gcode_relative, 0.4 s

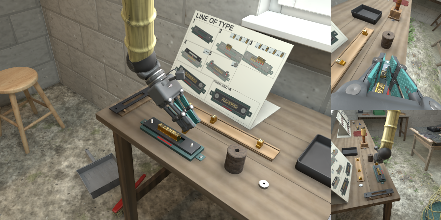R 713 -395 862, 5 -75 -66, -100 -4 -3, 15. Base. Camera 150 -764 1416, 62 50 -61, 63 -77 0

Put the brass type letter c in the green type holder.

G91 G1 X-7.5 Y3.7 Z-21.5 A-0.8 B1.3 C-4.0 S0.1
